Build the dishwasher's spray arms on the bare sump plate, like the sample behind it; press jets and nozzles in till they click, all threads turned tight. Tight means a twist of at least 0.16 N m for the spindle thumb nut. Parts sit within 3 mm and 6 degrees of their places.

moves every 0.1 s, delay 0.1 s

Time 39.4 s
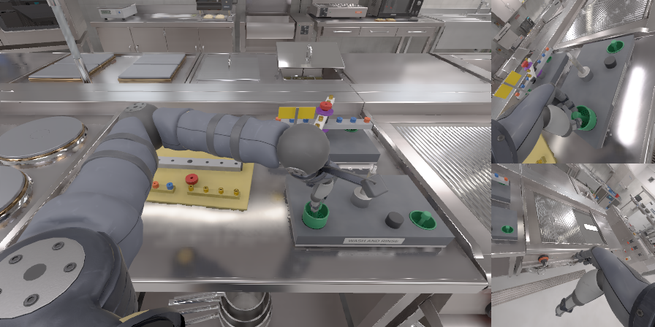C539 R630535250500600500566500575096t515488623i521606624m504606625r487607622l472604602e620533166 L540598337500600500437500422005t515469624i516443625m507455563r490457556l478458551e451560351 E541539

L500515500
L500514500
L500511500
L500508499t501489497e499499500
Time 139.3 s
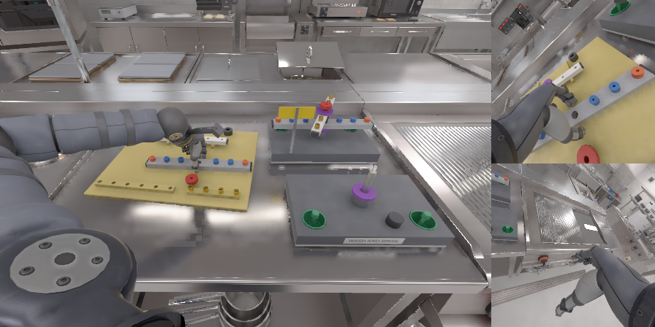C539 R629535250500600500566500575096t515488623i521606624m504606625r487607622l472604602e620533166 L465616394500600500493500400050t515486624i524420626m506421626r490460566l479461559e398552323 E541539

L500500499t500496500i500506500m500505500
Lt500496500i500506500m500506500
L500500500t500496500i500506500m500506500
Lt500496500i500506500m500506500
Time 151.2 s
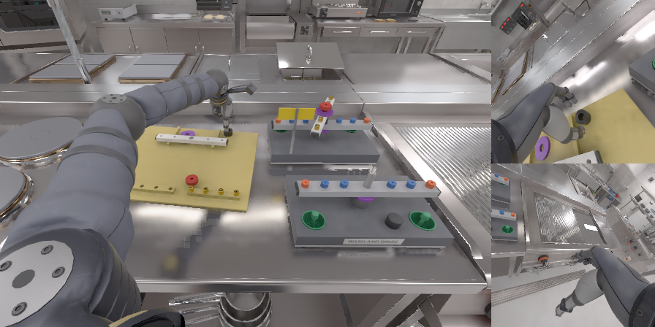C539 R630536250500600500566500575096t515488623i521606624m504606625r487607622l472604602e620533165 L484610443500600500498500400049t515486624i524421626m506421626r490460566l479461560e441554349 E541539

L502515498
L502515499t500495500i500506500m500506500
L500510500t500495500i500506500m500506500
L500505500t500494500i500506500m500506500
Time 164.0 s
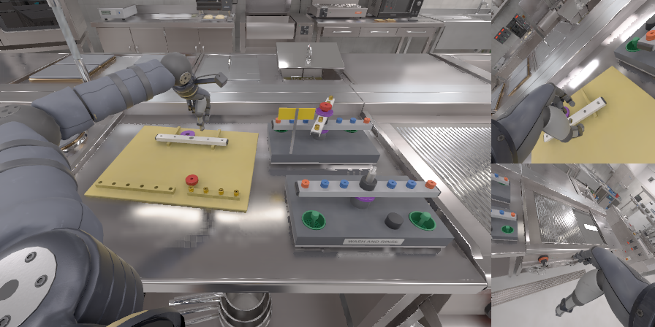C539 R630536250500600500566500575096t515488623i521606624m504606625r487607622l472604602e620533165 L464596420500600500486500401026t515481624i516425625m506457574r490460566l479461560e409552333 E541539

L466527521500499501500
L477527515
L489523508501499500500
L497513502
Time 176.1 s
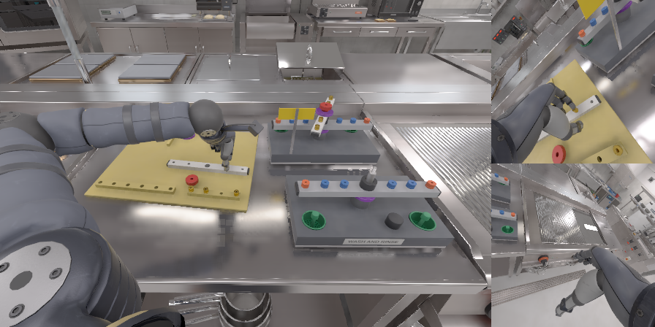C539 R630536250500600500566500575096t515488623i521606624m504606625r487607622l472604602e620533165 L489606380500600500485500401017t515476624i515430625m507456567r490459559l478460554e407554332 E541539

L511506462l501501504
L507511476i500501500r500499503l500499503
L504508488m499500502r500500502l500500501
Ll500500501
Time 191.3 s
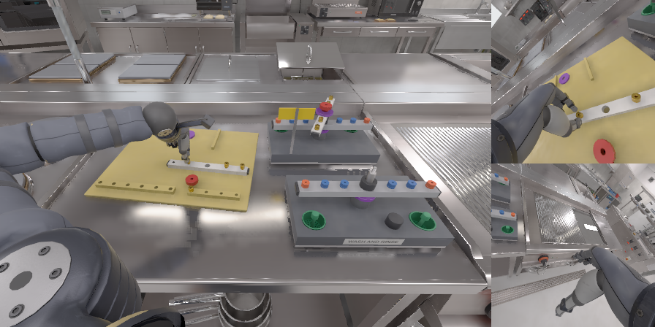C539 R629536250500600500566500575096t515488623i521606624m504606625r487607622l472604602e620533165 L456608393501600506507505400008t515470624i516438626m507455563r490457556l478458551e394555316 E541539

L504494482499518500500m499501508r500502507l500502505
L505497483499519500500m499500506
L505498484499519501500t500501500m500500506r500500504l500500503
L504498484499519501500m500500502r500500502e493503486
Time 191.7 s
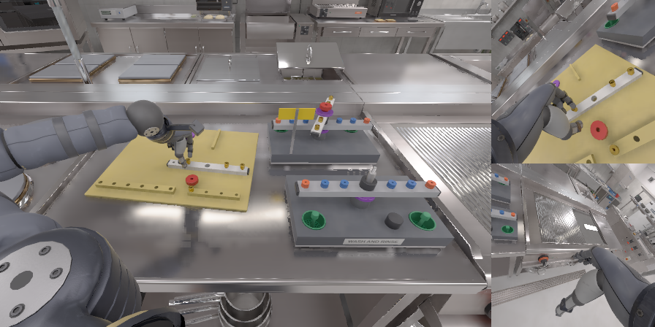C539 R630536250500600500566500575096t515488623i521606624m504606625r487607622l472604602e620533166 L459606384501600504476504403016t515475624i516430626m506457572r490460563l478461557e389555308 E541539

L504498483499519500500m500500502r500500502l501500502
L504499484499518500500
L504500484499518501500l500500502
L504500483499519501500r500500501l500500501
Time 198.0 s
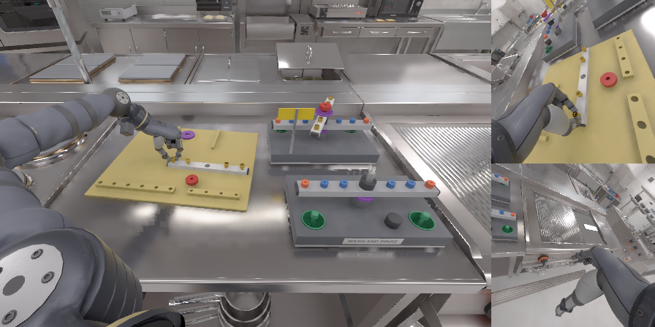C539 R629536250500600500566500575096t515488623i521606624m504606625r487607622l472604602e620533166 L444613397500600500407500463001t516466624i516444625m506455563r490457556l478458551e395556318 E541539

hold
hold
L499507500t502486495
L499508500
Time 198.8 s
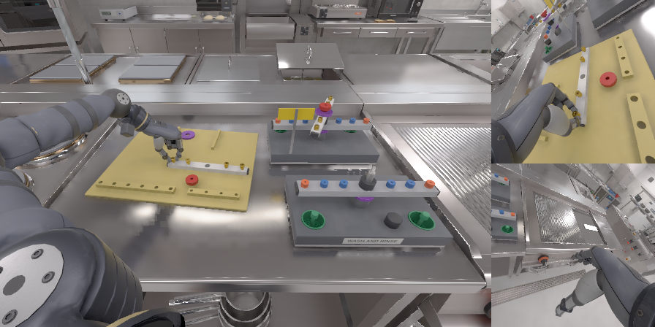C539 R629536250500600500566500575096t515488623i521606624m504606625r487607622l472604602e620533166 L444614398500600500407500463001t516465623i516443625m506455563r490457556l478458551e395556319 E541539

L499505501
L499500501
L499500501
hold
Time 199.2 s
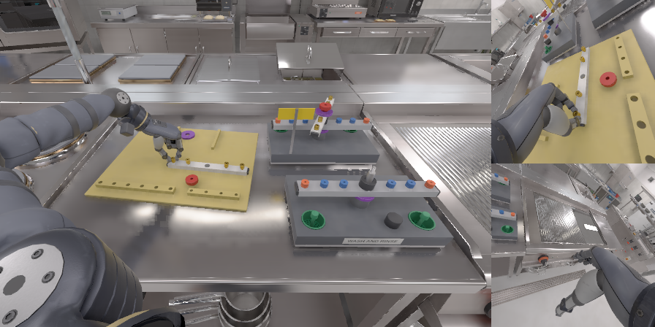C539 R629536250500600500566500575096t515488623i521606624m504606625r487607622l472604602e620533166 L444613397500600500407500464001t516465623i516443625m506455563r490457556l478458551e395556318 E541539

hold
L500500500t501490497i502510497
Lt500497499i500504499
L500499500t500501500i500499500
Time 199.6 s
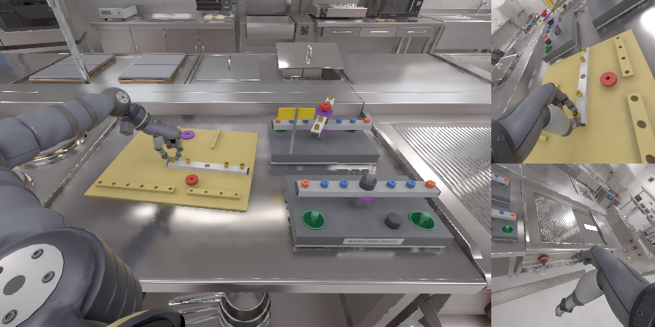C539 R629536250500600500566500575096t515488623i521606624m504606625r487607622l472604602e620533166 L444613397500600500407500464001t516465623i516442625m506455563r490457556l478458551e395556318 E541539

L500497500t500502500i499498500
L500493500t500503500i500497500
L500488500t500504500i499497500
L499484500t500505501i500493500m500501505r500500503l501502502
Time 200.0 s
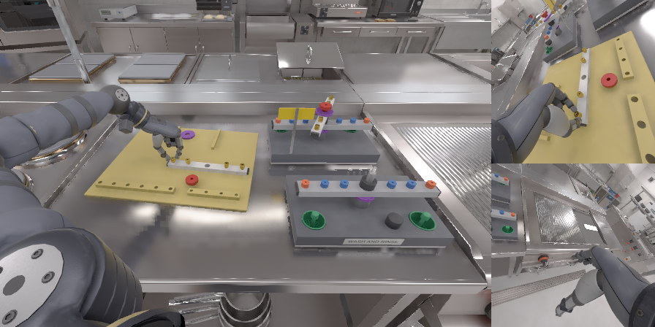C539 R629536250500600500566500575096t515488623i521606624m504606625r487607622l472604602e620533165 L444611397500600499407499464005t516468623i516440625m506455563r490457556l478458551e395556318 E541539

L498482499t499505501m500501504r500501504l501503503
L499488500m500501508r500502507l500502505
Li499498500r500501504
L500500500m500499504r500500503l500500502
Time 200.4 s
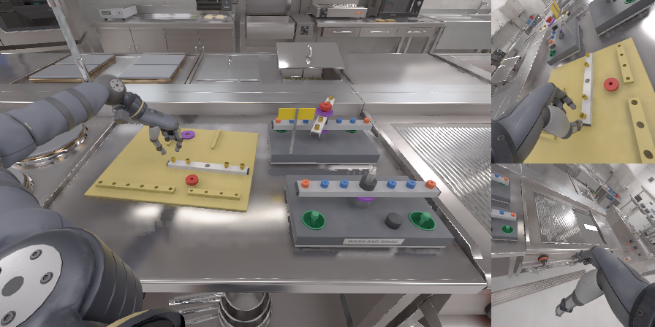C539 R629536250500600500566500575096t515488623i521606624m504606625r487607622l472604602e620533166 L444605397500600500407500464013t515473624i516433625m507457569r490459562l478461555e394556317 E541539

Lm500500502r500500502l501500502
Lm500500502r500500502
Lr500500502l501500502
Lm500500502l500500502
L500499500r500501501
Lr500501501
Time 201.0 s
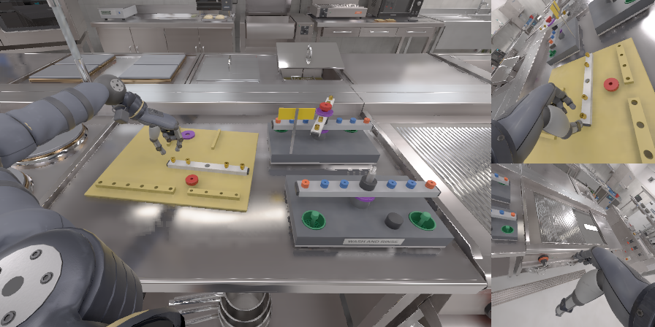C539 R630536250500600500566500575096t515488623i521606624m504606625r487607622l472604602e620533166 L444605397500600500407500464014t515474624i515432625m507457574r490459565l479461559e394556317 E541539

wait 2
Lt504499500i500496501m499500501
Lt528486497i499475500m499499514r500501505l500500501
Lt547466485i503450491m497470546r498491535l500501513
Lt545449469i506441478m497418543r494448553l493478540
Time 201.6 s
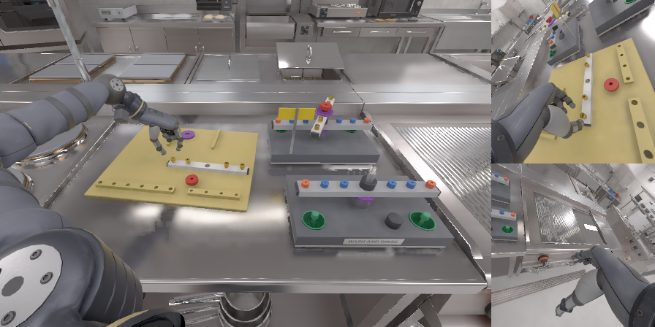C539 R630536250500600500566500575096t515488623i521606624m504606625r487607622l472604602e620533166 L444605397500600500407500464015t533467624i514416626m506457584r490461570l478461561e394556317 E541539

Lt519442457i509454475m499399513r492404529l483435536
Lt494454463i509476482m501426485r494413499l479423512
Lt486473478i506489490r499452482l487443488
Lt492491494i502499499m500494495l497481490
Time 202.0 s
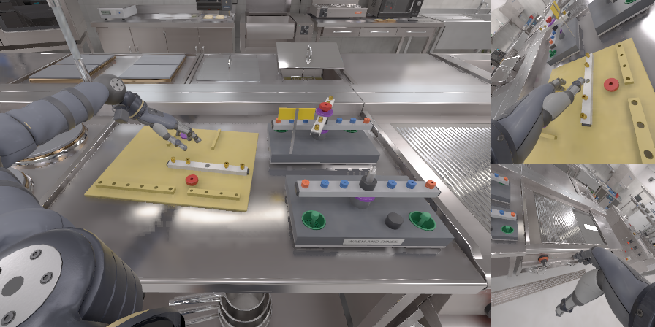C539 R630536250500600500566500575096t515488623i521606624m504606625r487607622l472604602e620533166 L444605397500600500407500464032t567407582i523362602m504359613r482375613l463404602e394556317 E541539

Lt498506505i495522518m499521512r501506504l500496497
Lt495521513i491555529m499568515r502545517l502516509
Lt484535512i492580522m501596482r505586496l511557508
Lt472543502i497565507m503575454r507583459l517574479
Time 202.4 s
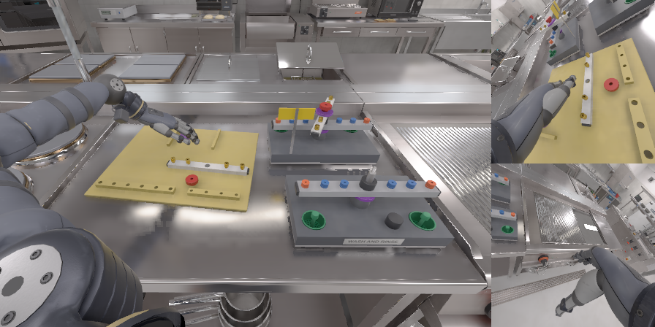C539 R630536250500600500566500575096t515488623i521606624m504606625r487607622l472604602e620533166 L444605397500600500407500464000t554411585i518396624m503402625r484393619l461394598e394556317 E541539

Lt472536494i501536498m502533454r506547451l513555459
Lt481522493i500509498m501506477r502512470l509519463
Lt492510496i500503499l503502484
Lt495503497i500503499r500500494l501500495
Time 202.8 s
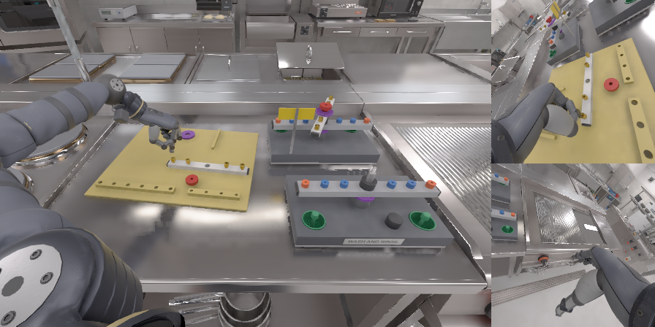C539 R630536250500600500566500575096t515488623i521606624m504606625r487607622l472604602e620533166 L444605397500600500407500464000t528451585i517449626m506456576r490460572l477461564e394556317 E541539

L500504500t498502499
L500512500t499501499
L500516500t499501498
L500515500501500499500t499500498
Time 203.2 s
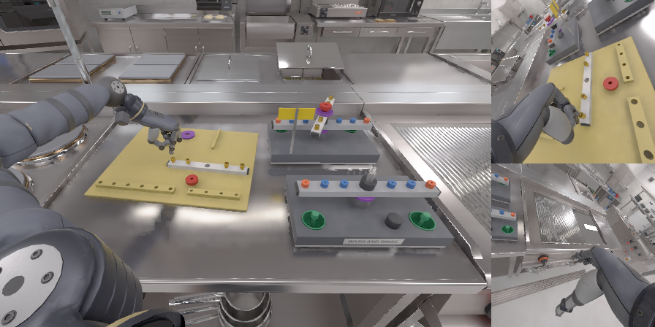C539 R629536250500600500566500575096t515488623i521606624m504606625r487607622l472604602e620533166 L444608397500600499407499464000t523456582i517452624m506456574r490460566l478461560e394556317 E541539

L500514499
L498517498t499499499i500498501
L496521498
L494524499498501502500t499499500
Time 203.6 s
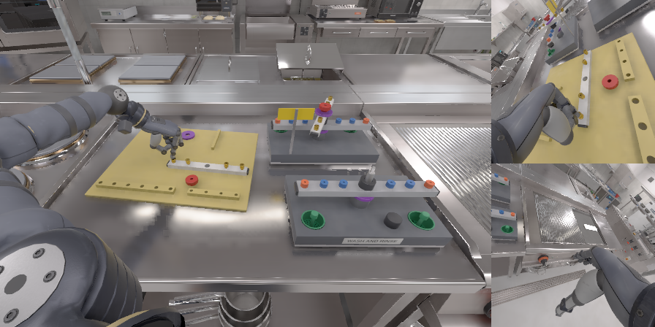C539 R629536250500600500566500575096t515488623i521606624m504606625r487607622l472604602e620533167 L444611398502600502407502463000t522457581i518455623m506456574r490460566l478461560e394556318 E541539

L493526498i499495502
Li499494502
L494515498
L495504499i499492503
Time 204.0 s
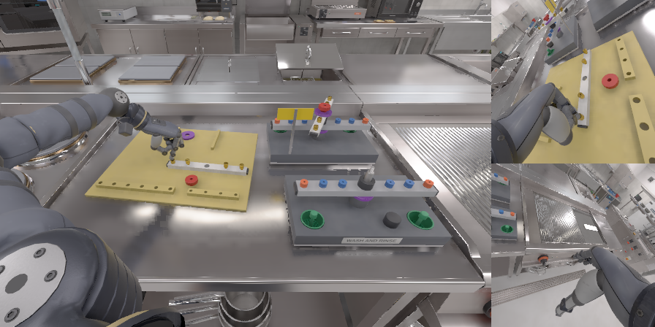C539 R629536250500600500566500575096t515488623i521606624m504606625r487607622l472604602e620533167 L444612398501600502407502464000t521457581i518458622m506456574r490460566l478461560e394556319 E541539

L498495500i499493503
L500488500i499493502
L509484498i499495502
L522487495i499500500
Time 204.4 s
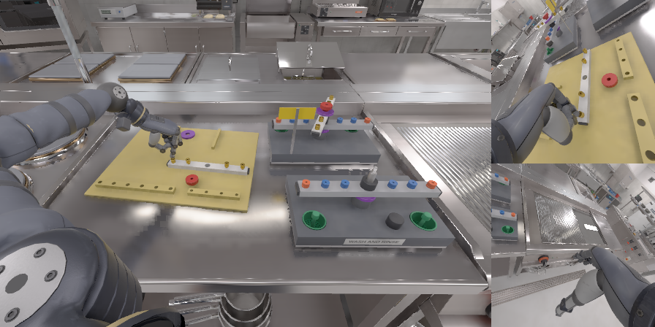C539 R630536250500600500566500575096t515488623i521606624m504606625r487607622l472604602e620533165 L444610397500600500407500464000t521456581i517451625m506456574r490460566l478461560e395556317 E541539

L529496495i500503499
L527506497
L518513498
L506516499
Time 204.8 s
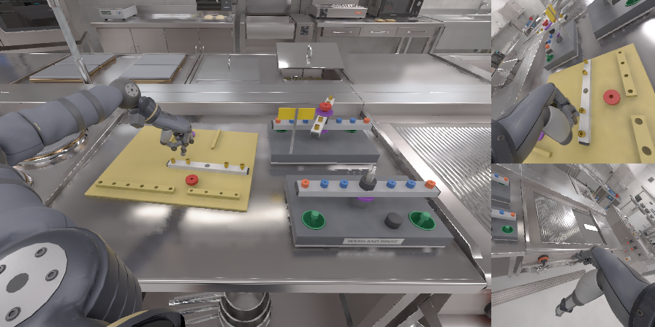C539 R629536250500600500566500575096t515488623i521606624m504606625r487607622l472604602e620533166 L455608395500600500407500464000t521456581i517453624m506456574r490460566l478461560e396555320 E541539

L500516499
L497519498i500498501
L494522499i500498501
L493525499
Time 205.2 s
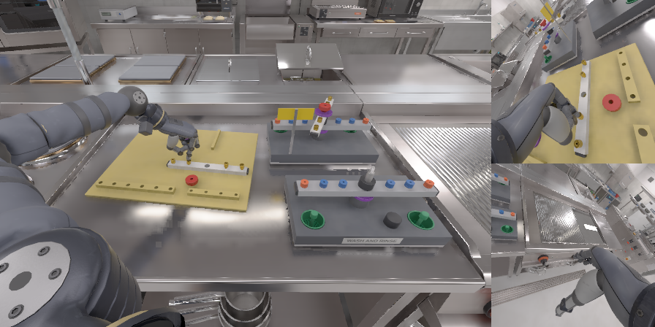C539 R629536250500600500566500575096t515488623i521606624m504606625r487607622l472604602e620533167 L457611396502600502407502464000t521456581i518454624m506456574r490460566l478461560e396555321 E541539

L492526499i499497501
L492526498
L492520498
L493509499i499495502
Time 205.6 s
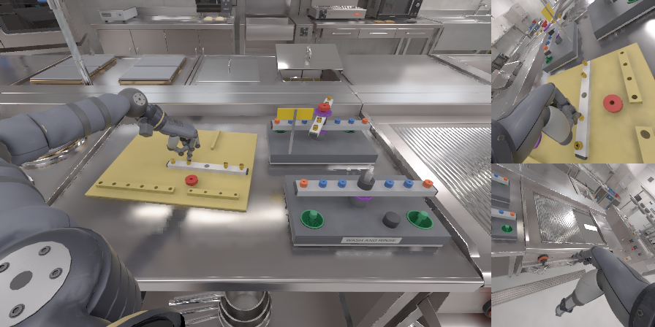C539 R629536250500600501566500575096t515488623i521606624m504606625r487607622l472604602e619533167 L457611397502600503407503464000t521456581i518455623m506456574r490460566l478461560e396555322 E541539

L495500500i499495502
L497493501e501502499
L505489499e502502501
L519488496i500501500
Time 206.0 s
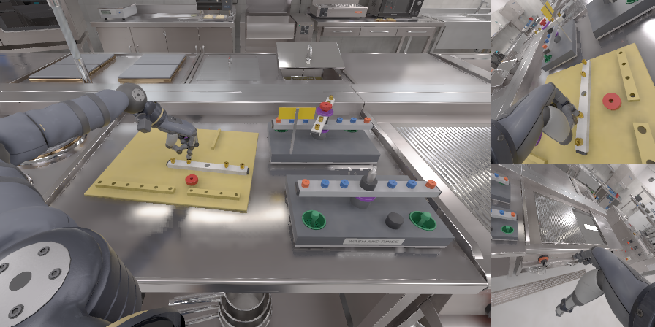C539 R630535250500600500566500575096t515488623i521606624m504606625r487607622l472604602e620533165 L457609395500600500407500464000t521456581i517450625m506456574r490460566l478461560e396555319 E541539

L531491494i500502499
L538497495i500503499
L541501495
L541502494i500498501
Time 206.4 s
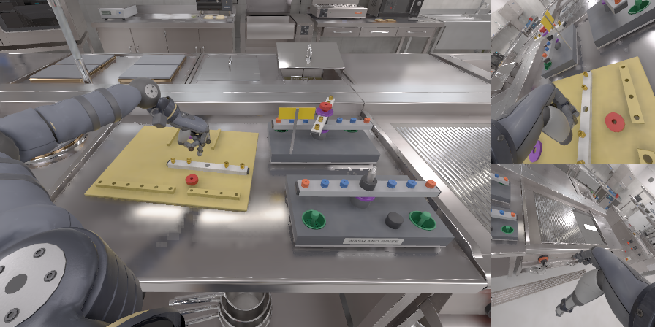C539 R629535250500600500566500575096t515488623i521606624m504606625r487607622l472604602e620533166 L471606393500600500407500464000t521456581i517453624m506456574r490460566l478461560e400555325 E541539

L536504494i500499500
L528506495i500499500
L517509497
L506514499
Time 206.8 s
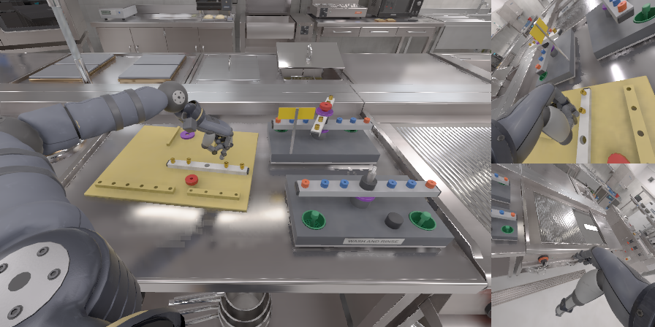C539 R629536250500600500566500575096t515488623i521606624m504606625r487607622l472604602e620533166 L484608391500600500407500464000t521456581i517453624m506456574r490460566l478461560e404554329 E541539

L499517499
L496519499i499497501
L494523499
L494525500i499495502
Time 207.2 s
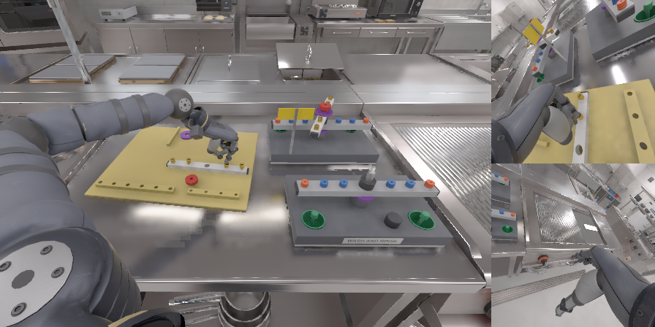C539 R629536250500600500566500575096t515488623i521606624m504606625r487607622l472604602e620533167 L486611391501600501407502464000t521456581i518456623m506456574r490460566l478461560e405555331 E541539

L493525500i499495502
Li499493503
L493518499i498491503
L494506499i498490504
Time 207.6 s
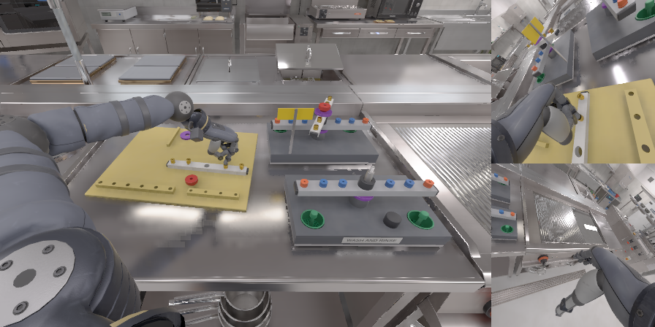C539 R629536250500600500566500575096t515488623i521606624m504606625r487607622l472604602e620533167 L487612392502600502407503464000t521456581i519459621m506456574r490460566l478461560e405555332 E541539

L495496500i498490503
L498489501i498491503
L508485500i499497501
L522487496
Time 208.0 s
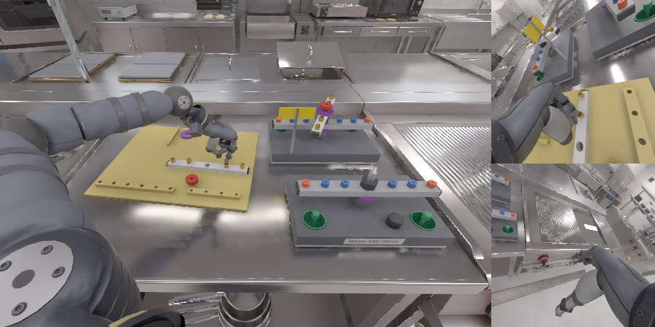C539 R630535250500600500566500575096t515488623i521606624m504606625r487607622l472604602e620533165 L486609390500600500407500464000t521456581i517449625m506456574r490460566l478461560e405554329 E541539

L528495495i500502500
L526505496i501503499e513496511
Re499498498 L518513498i501503499e510496508
L507517498
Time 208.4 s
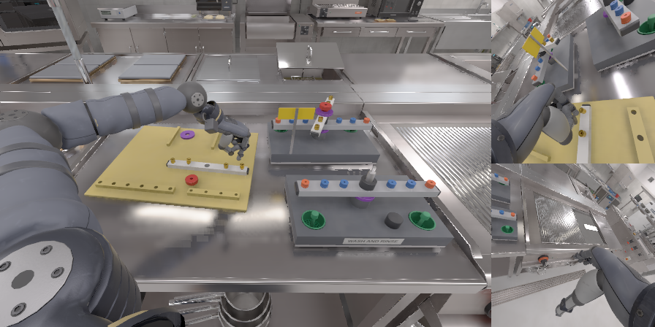C539 R629536250500600500566500575096t515488623i521606624m504606625r487607622l472604602e620533166 L496608389500600500407500464000t521456581i517450625m506456574r490460566l478461560e410554334 E541539

L499516499i500501500
L496520499i499497501
L494524500i499499501
L493526500
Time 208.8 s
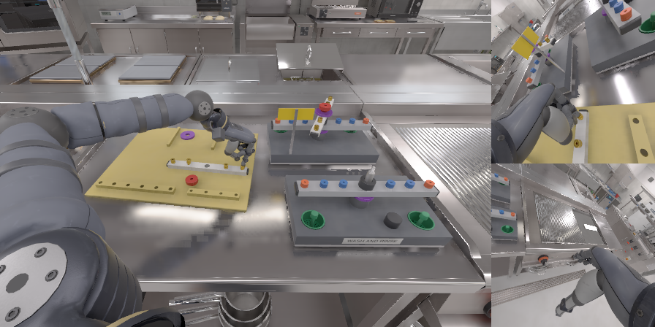C539 R629536250500600500566500575096t515488623i521606624m504606625r487607622l472604602e620533166 L499611389502600502407502464000t521456581i518454624m506456574r490460566l478461560e411554336 E541539

L492528500i499498501
Li499495502
L491521499
L493509500i499494502
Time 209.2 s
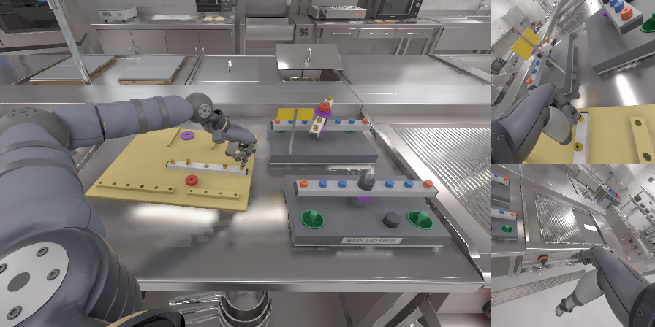C539 R629536250500600501566500575096t515488623i521606624m504606625r487607622l472604602e620533167 L499611390503600503407503464000t521456581i518457623m506456574r490460566l478461560e411554337 E541539

L495499501i499493502
L497492502i499494502
L498489501i499495502
Li500501500
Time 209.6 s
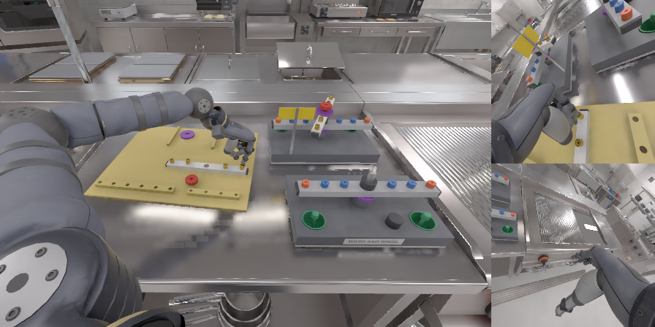C539 R630536250500600500566500575096t515488623i521606624m504606625r487607622l472604602e620533165 L498609388500600500407500464000t521456581i517449626m506456574r490460566l478461560e411553335 E541539

Li501504499
hold
hold
hold
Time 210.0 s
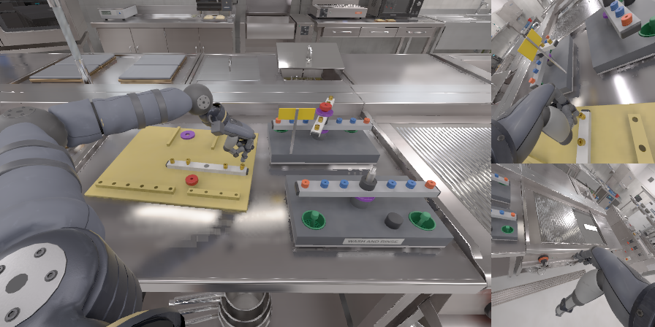C539 R629536250500600500566500575096t515488623i521606624m504606625r487607622l472604602e620533165 L498608389500600500407500464000t521456581i517451625m506456574r490460566l478461560e411554335 E541539

L499503499
L498506499
L497511499
L498515499
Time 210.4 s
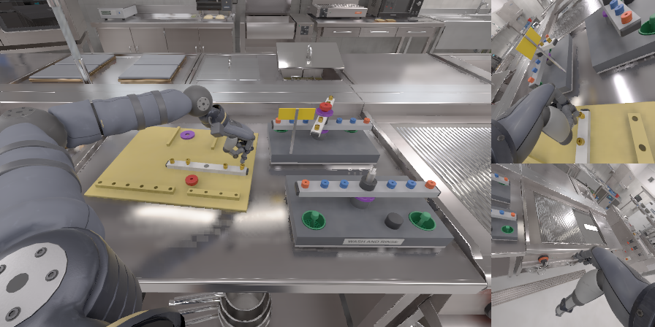C539 R629536250500600500566500575096t515488623i521606624m504606625r487607622l472604602e620533165 L498609388500600500407500464000t521456581i517452625m506456574r490460566l478461560e411554335 E541539

L498517499
L496524498
L495528498i499498501
L493531498497500503500i499496501
